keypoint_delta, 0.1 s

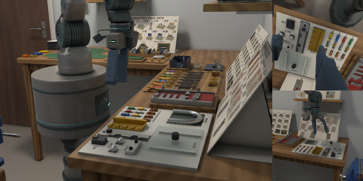R -54 254 986, -1 100 -5, 32 5 95, 77. Base. Camera 423, -1 29 96, 100 3 0

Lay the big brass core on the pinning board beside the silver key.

R491469487497504498506496523 B500500500
